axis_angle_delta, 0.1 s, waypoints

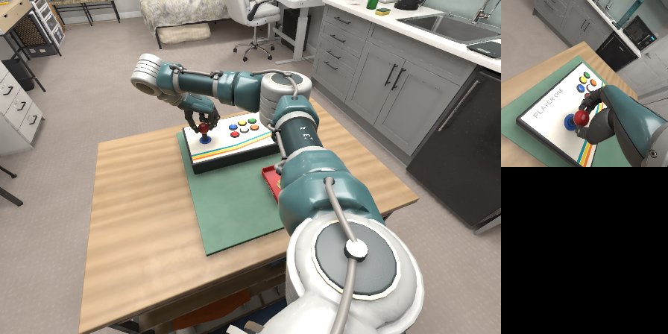R 539 -469 119, 0 1 -100, -47 -88 -1, 27, tips 13 25 124, 23 66 125, 6 66 125, -10 42 56, -22 42 51. Head -56 47. Camera 96 -71 558, 37 -56 -74, -83 -55 0

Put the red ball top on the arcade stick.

position: 0.2 0.1 -0.1; rotation: 0.01 0.01 -1.00 33.1; gripper: 1.2; thumb: 0.6 1.4 -0.3; index: -0.1 -0.8 -0.2; middle: 0.0 -0.6 -0.2; ring: 0.0 0.0 0.0; little: 0.1 -0.1 0.1
head: 0.2 0.0
